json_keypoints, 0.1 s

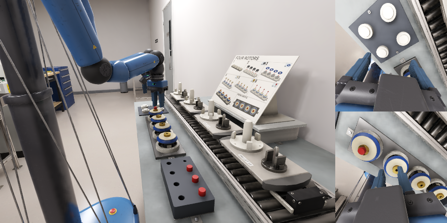R 396 88 76, 0 0 -100, 71 -70 0, 31. L 389 339 90, 0 0 -100, 72 -70 0, 94. Base. Camera 282 -776 322, 17 93 -31, 98 -19 -3
{"right": {"points": [396.0, 87.9, 196.3, 377.9, 106.5, 76.3, 414.6, 70.5, 76.2]}, "left": {"points": [389.0, 338.7, 209.9, 429.9, 299.0, 89.9, 348.2, 378.4, 89.9]}, "base": [0.0, 0.0, 0.000]}

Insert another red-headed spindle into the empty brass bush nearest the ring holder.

{"right": {"points": [398.7, 33.6, 194.0, 380.3, 51.3, 74.0, 417.0, 15.3, 74.0]}, "left": {"points": [389.1, 338.6, 209.9, 430.0, 299.0, 89.9, 348.3, 378.4, 89.9]}, "base": [0.1, 0.1, 0.000]}
